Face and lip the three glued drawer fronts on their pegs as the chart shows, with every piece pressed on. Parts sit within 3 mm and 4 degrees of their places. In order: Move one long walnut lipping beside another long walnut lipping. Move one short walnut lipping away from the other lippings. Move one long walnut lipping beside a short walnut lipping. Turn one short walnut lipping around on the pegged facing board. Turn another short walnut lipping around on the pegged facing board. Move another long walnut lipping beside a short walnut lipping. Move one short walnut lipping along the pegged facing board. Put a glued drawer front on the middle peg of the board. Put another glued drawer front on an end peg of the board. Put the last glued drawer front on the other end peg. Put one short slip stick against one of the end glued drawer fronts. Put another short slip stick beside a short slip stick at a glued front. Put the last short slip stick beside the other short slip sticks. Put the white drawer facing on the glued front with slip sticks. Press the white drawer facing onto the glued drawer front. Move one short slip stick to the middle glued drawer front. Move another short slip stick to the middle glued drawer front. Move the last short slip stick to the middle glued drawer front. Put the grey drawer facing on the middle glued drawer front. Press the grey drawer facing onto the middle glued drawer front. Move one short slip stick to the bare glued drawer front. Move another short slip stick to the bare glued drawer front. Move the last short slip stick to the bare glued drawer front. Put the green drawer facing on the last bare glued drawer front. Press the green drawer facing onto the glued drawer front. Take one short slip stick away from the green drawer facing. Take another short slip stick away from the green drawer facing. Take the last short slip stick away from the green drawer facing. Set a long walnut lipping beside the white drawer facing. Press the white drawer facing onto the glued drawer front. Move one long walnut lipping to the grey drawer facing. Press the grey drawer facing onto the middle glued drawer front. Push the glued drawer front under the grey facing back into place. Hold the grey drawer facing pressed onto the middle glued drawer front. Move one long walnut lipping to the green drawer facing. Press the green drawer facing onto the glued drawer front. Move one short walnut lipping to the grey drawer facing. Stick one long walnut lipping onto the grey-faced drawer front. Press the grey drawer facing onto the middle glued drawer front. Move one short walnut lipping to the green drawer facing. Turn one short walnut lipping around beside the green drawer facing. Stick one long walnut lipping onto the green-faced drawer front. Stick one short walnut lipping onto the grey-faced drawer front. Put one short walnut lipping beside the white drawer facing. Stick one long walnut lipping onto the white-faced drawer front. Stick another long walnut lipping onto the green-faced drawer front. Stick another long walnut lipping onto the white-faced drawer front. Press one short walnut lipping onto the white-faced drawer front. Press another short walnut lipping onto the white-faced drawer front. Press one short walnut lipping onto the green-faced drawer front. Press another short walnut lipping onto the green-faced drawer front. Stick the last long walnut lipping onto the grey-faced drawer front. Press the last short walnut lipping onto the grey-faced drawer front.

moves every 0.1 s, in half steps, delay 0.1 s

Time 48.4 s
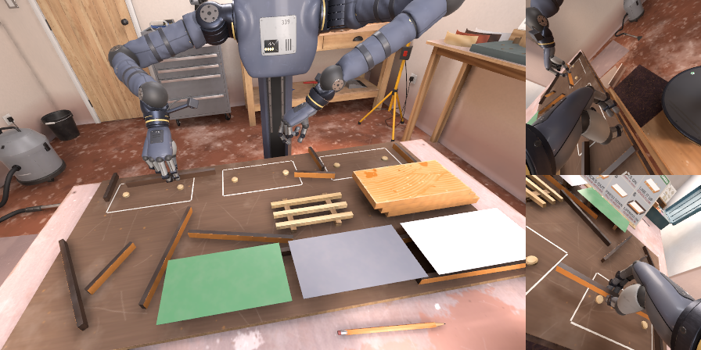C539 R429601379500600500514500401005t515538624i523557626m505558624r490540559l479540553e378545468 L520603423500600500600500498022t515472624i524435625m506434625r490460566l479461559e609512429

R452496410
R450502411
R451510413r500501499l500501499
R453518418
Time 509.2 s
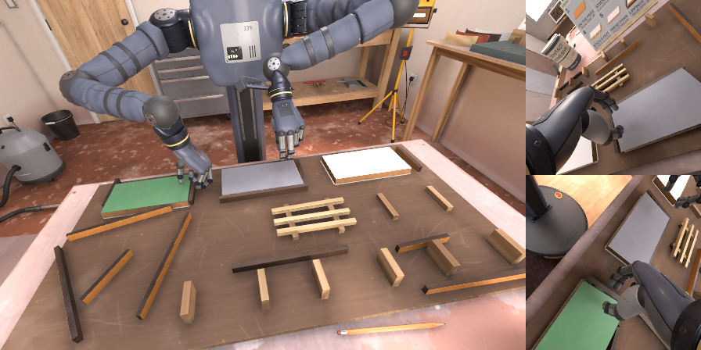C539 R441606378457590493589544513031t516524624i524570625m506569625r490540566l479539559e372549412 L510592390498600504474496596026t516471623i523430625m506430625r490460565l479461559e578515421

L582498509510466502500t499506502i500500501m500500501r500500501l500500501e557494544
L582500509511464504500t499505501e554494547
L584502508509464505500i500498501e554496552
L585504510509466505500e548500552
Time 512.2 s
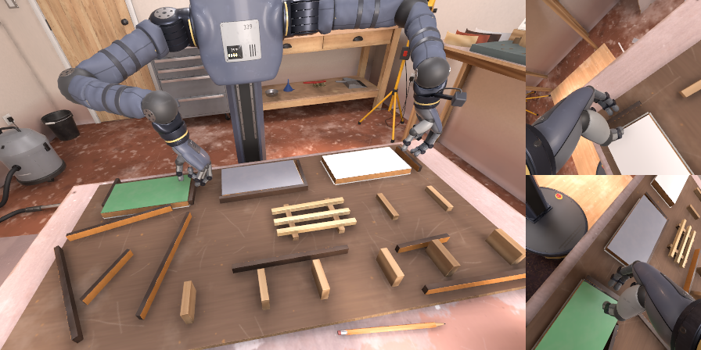C539 R441604378457590493589544513031t516524624i524570625m506569625r490540566l479539559e372547412 L607606403457590493411457487031t515476624i523430626m506431625r490460566l479461560e616525478

L488516497
L481508498
L479504499
L479502499
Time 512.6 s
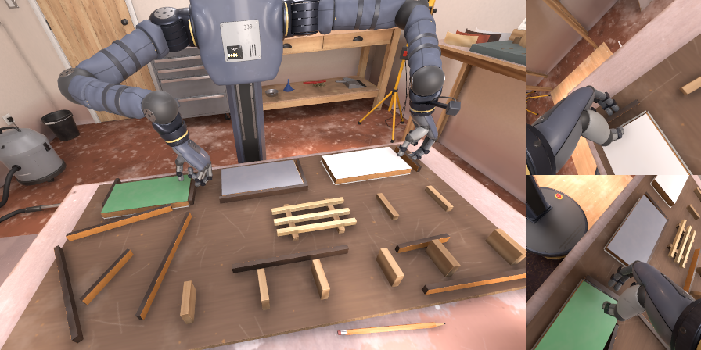C539 R441604378456590493589544513031t516524624i524570625m506569625r490540566l479539559e372547412 L605610402458590494411457487031t515476624i523430626m506431625r490460566l479461560e615525476

L481504498
L488504499
L496502500
hold
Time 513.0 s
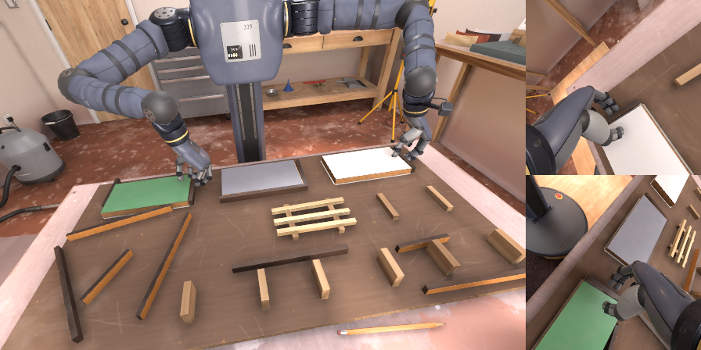C539 R441604378456590493589544513031t516524624i524570625m506569625r490540566l479539559e372547412 L601610402458590494410457487031t515476624i523430626m506431625r490460566l479461560e615526475

hold
hold
R496490500502506499500 L504496500
R491480500501514497500 L507486501
R483484502500524496500 L506478499
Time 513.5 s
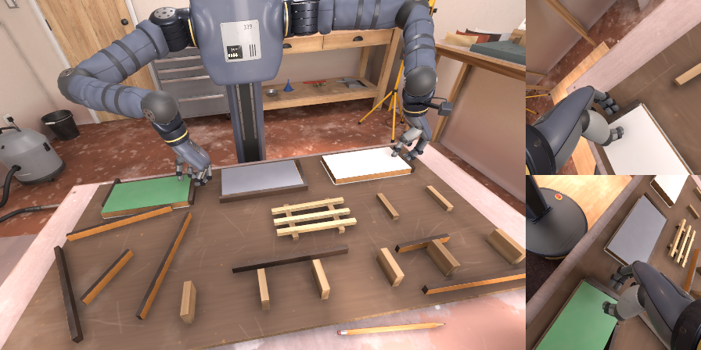C539 R441603378457590495589544512031t516524624i524570625m506569625r490540566l479539559e372547412 L601610402458590494411457487031t515476624i523430626m506431625r490460566l479461560e615525475

R477494502499532494500 L502474499
R474500502499534494500 L500482500
R474502502499536494500
R473502500499536494500
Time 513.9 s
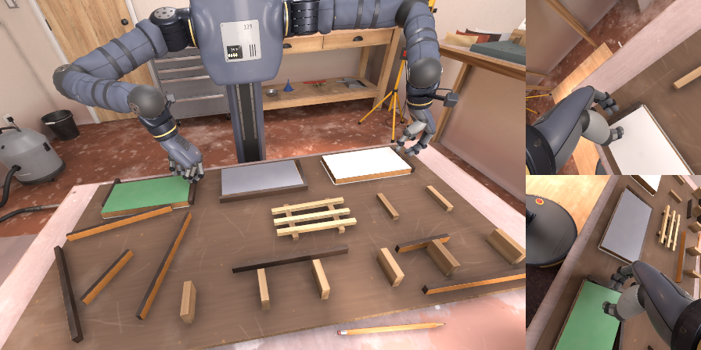C539 R436601379460592503591540492031t516524624i524570625m506569625r490540566l479539559e366545417 L602604402458590494411457487031t515476624i523430626m506431625r490460566l479461560e615525477

R474502502499536494500
R474500502498536492500
R472500502496536493500
R472500502497536495500
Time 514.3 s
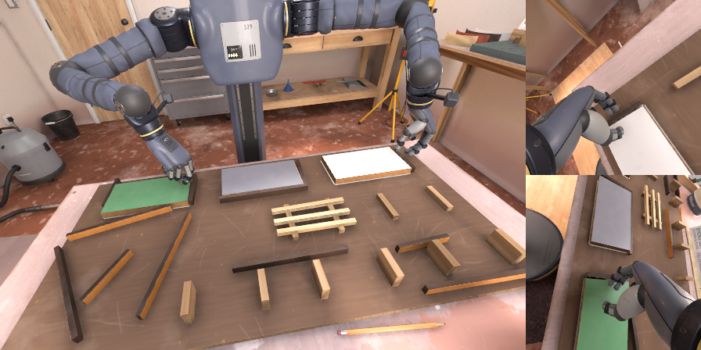C539 R431601380467594513588535467031t516524624i524570625m506569625r490540566l479539559e359544424 L602604402458590494411457487031t515476624i523430626m506431625r490460566l479461560e615525477

R474500502497536495500
R475502503496536495500
R473502504496536495500
R473502504496536495500
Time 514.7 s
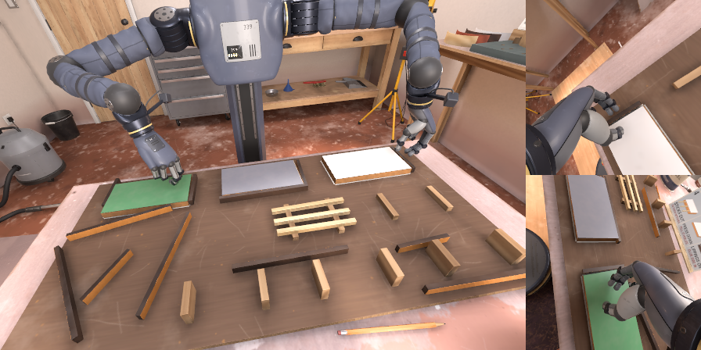C539 R425601380476595518576530443031t516524624i524570625m506569625r490540566l479539559e354542431 L602604402458590494411457487031t515476624i523430626m506431625r490460566l479461560e615525477

R473500504496536495500
R473500504496536495500
R473502504494536496500
R474502502494536496500
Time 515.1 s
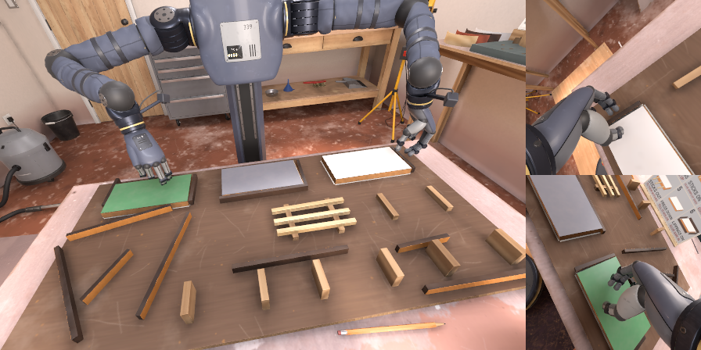C539 R420600381485597520559525423031t516524624i524570625m506569625r490540566l479539559e349539438 L602604402458590494411457487031t515476624i523430626m506431625r490460566l479461560e615525477

R475500503494536496500
R473500504495536498500
R473502504495536498500
R474502506493536499500
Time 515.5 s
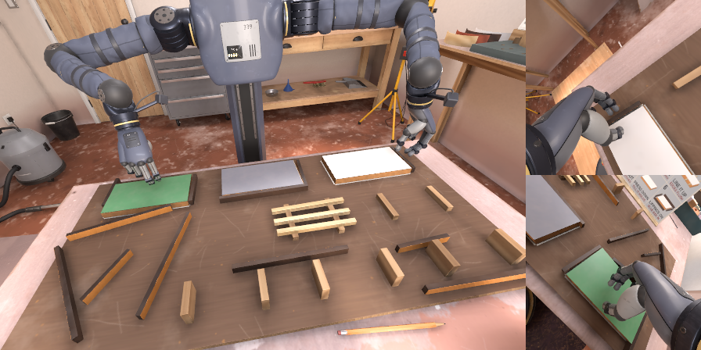C539 R414600382493598519536520409031t516524624i524570625m506569625r490540566l479539559e346536444 L602604402458590494411457487031t515476624i523430626m506431625r490460566l479461560e615525477

R476502505493536499500
R476502505493536499500
R475500503493536499500
R473500504494536501500
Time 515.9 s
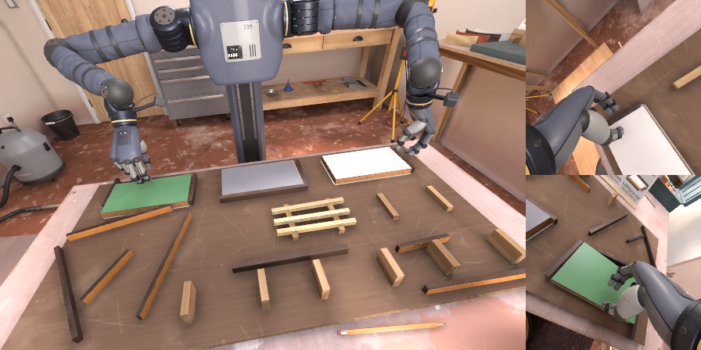C539 R408600383499599514506514401031t516524624i524570625m506569625r490540566l479539559e344533450 L602604402458590494411457487031t515476624i523430626m506431625r490460566l479461560e615525477

R474502506494536501500
R476502505494536501500
R476502505495536503500
R476502505495536503500
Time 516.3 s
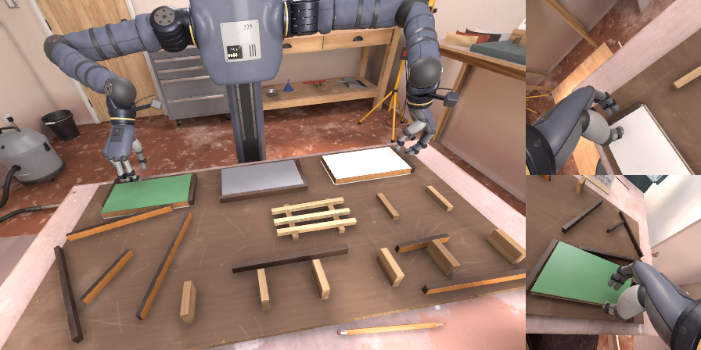C539 R403600384502600509482510402031t516524624i524570625m506569625r490540566l479539559e343532451 L602604402458590494411457487031t515476624i523430626m506431625r490460566l479461560e615525477

R476502505495536503500
R476502505495536503500
R476500505495536503500
R476500505495536504500
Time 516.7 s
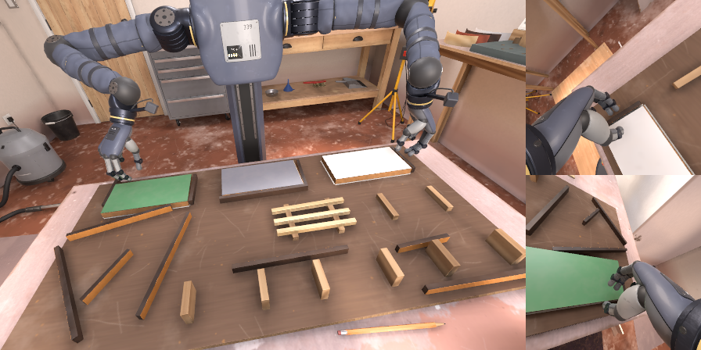C539 R397600385502600504456505410031t516524624i524570625m506569625r490540566l479539559e343532451 L602604402458590494411457487031t515476624i523430626m506431625r490460566l479461560e615525477

R478502504494536505500
R478502504494536505500
R476502505496536506500
R477502502496536506500
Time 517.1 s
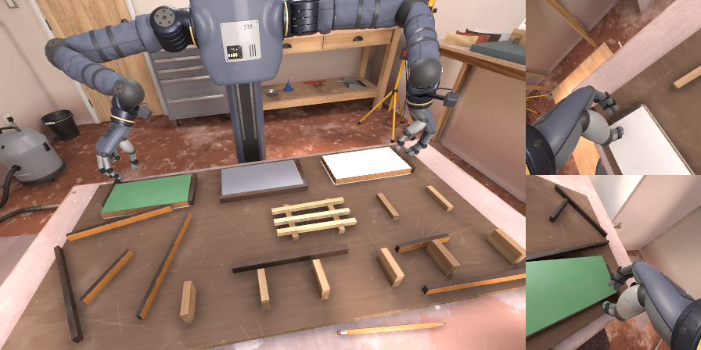C539 R392599386500600499433499426031t516524624i524570625m506569625r490540566l479539559e344534450 L602604402458590494411457487031t515476624i523430626m506431625r490460566l479461560e615525477

R477502502496536506500
R478504504496536506500e506508481
R476506505498536505500 Le497494499
R477508502498536505500
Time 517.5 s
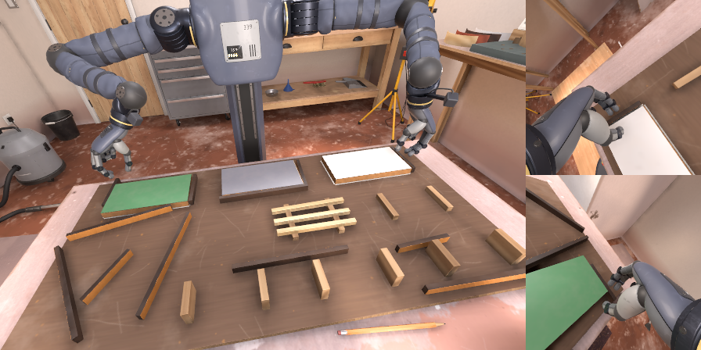C539 R386600386495600497415495447031t516524624i524570625m506569625r490540566l479539559e345537446 L602604402458590494411457487031t515476624i523430626m506431625r490460566l479461560e615525477

R478512504499536507500
R478512504499536507500
R479512503499534507500
R483522502498524505500
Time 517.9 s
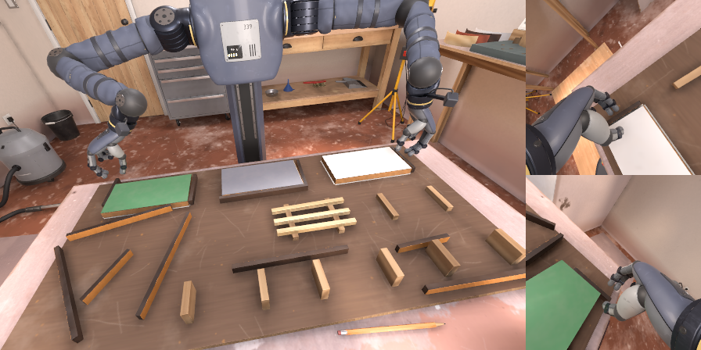C539 R381601387490599498405490472031t516524624i524570625m506569625r490540566l479539559e347540442 L602604402458590494411457487031t515476624i523430626m506431625r490460566l479461560e615524476

R489530501499514503500
R496522500501508502500
R500510500
hold
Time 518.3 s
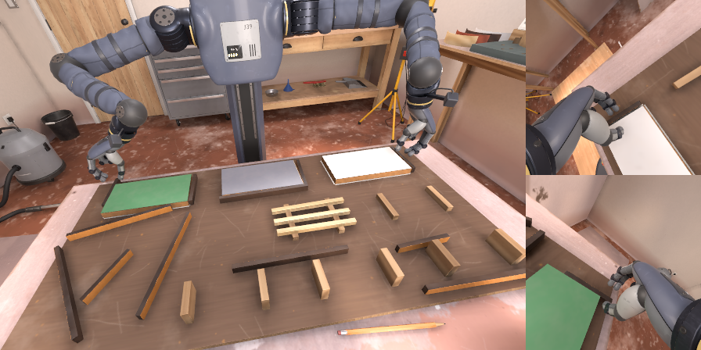C539 R378606388487599499402487485031t516524624i524570625m506569625r490540566l479539559e349543441 L602604402458590494411457487031t515476624i523430626m506431625r490460566l479461560e615524476

hold
hold
R503512501498500501500t499505500i500496500m501496500
R504522505496502502500
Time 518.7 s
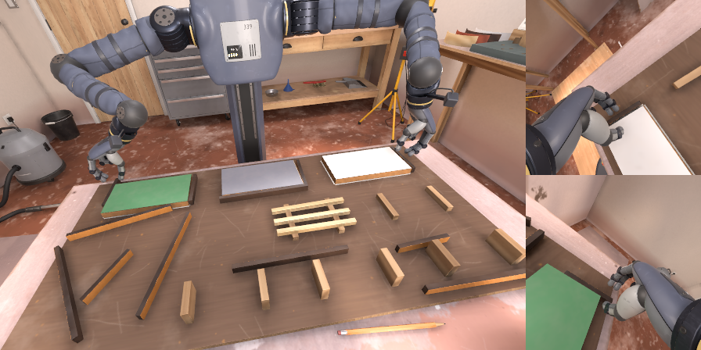C539 R378606388487599498402487485031t516524624i524570625m506569625r490540566l479539559e349543440 L602604402458590494411457487031t515476624i523430626m506431625r490460566l479461560e615524476

R504526505i500496500m500495500
R503524501t500504500i500496500m500495500
R502516499t500504500i500496500m500495500
Rt500504500i500496500m500495500
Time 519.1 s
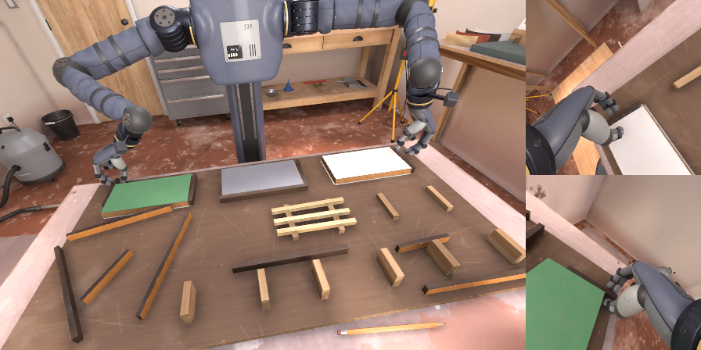C539 R379611388486599497402486486020t515529624i524564625m506563625r490540566l479539559e350545440 L602604402458590494411457487031t515476624i523430626m506431625r490460566l479461560e615524476

Rt500504500i500496500m500495500
Rt500504500i500496500m500495500
Rt500504500i500496500
R500502500m500499500
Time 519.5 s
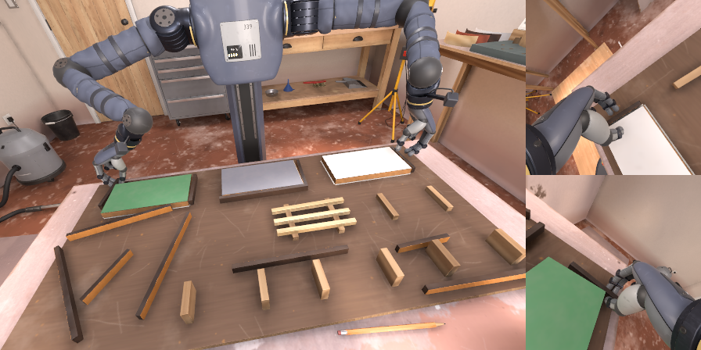C539 R379611388486599497402486486010t515534624i524560625m507557625r490540566l479539559e350545440 L602604402458590494411457487031t515476624i523430626m506431625r490460566l479461560e615524476

Rt500505498i499498499m500498498
R500500500t501513495i499495498m499494497r500500497l501501498
R495496498t502519492i498492496m499491495
R490486498r500500497l501500497
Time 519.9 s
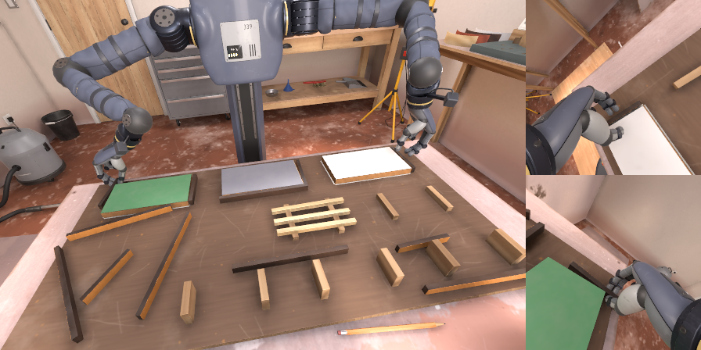C539 R379611388486599497402486486006t515537624i523559625m506557625r490540564l479539558e350545440 L602604402458590494411457487031t515476624i523430626m506431625r490460566l479461560e615524476

R493472499t502518493i498491497m499490496r500500497l501500497
R497462499501498502500
R502462495501488502500r500500497l500500498
R505470488500476500500m500491496r500501497l500500498
